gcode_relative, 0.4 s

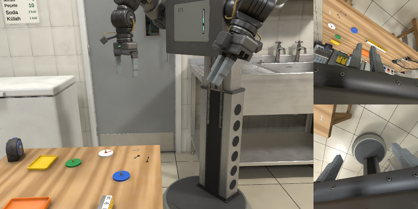R 455 -49 1048, 0 0 -100, 0 -100 0, 110. L 478 420 1083, 44 -23 -87, 33 94 -9, 18. Camera 996 832 1209, -59 -75 -28, -78 62 -3

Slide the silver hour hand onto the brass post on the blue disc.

T2 G91 G1 X2.4 Y0.4 Z-8.8 A-0.7 B-16.6 C-6.8 S17.8
